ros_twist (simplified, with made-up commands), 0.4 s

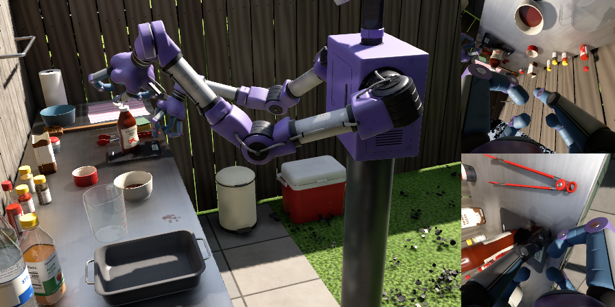R 749 -557 53, 58 21 -79, -77 47 -43, 14, tips 0 0 179, 34 0 132, 0 34 132, -34 0 132. L 783 3 399, 53 -48 -70, -4 81 -59, 15, tips 0 0 179, 34 0 132, 0 -34 132, -34 0 132. Camera 519 1385 810, -4 -91 -41, -100 7 -6

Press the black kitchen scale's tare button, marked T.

right_twist: {linear: {x: 0.012, y: 0.004, z: -0.051}, angular: {x: 0.00, y: 0.00, z: 0.00}}
right_gripper: {position: 0.015}
right_thumb: {thumb_x: 0.000, thumb_y: 0.000, thumb_z: 0.000}
right_index: {index_x: 0.000, index_y: 0.000, index_z: 0.000}
right_middle: {middle_x: 0.000, middle_y: 0.000, middle_z: 0.000}
right_ring: {ring_x: 0.000, ring_y: 0.000, ring_z: 0.000}
left_twist: {linear: {x: 0.000, y: 0.000, z: 0.000}, angular: {x: 0.00, y: 0.00, z: 0.00}}
left_gripper: {position: 0.015}
left_thumb: {thumb_x: 0.000, thumb_y: 0.000, thumb_z: 0.000}
left_index: {index_x: 0.000, index_y: 0.000, index_z: 0.000}
left_middle: {middle_x: 0.000, middle_y: 0.000, middle_z: 0.000}
left_ring: {ring_x: 0.000, ring_y: 0.000, ring_z: 0.000}
